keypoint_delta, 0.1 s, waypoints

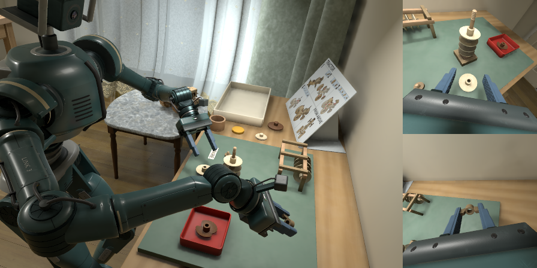R 229 515 496, 78 61 14, 11 9 -99, 37. L 55 577 862, 44 59 -68, -84 0 -55, 62. Base. Camera 1527, 4 51 86, 100 -7 0

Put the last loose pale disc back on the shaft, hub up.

R500500500500500490498499508 L499540491502500501496500495 B500500500
